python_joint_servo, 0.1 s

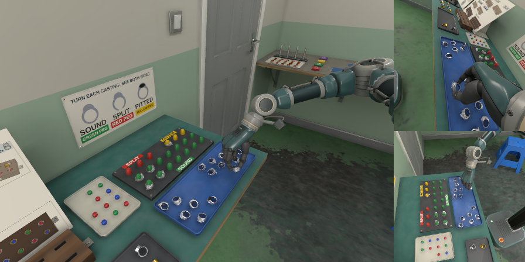R joints 80 83 -99 111 110 -42 -32, 436 -265 49, -10 10 -99, 66 75 1, 11, tips 15 28 125, 15 64 126, 6 44 72, -10 40 64, -22 39 58. Torso joints 669. Base. Camera 322 292 550, 35 -76 -55, -90 -43 1
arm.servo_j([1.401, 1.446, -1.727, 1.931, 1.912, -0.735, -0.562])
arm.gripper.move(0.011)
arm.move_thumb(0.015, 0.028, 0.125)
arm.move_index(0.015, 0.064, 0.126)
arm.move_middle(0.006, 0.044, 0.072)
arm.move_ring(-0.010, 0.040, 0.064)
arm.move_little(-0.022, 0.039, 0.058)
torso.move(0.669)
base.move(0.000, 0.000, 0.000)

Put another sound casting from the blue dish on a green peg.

arm.servo_j([1.483, 1.377, -1.794, 1.845, 2.159, -0.796, -0.502])
arm.gripper.move(0.000)
arm.move_thumb(0.015, 0.031, 0.124)
arm.move_index(0.015, 0.062, 0.125)
arm.move_ring(-0.010, 0.040, 0.063)
arm.move_little(-0.021, 0.039, 0.058)
torso.move(0.667)
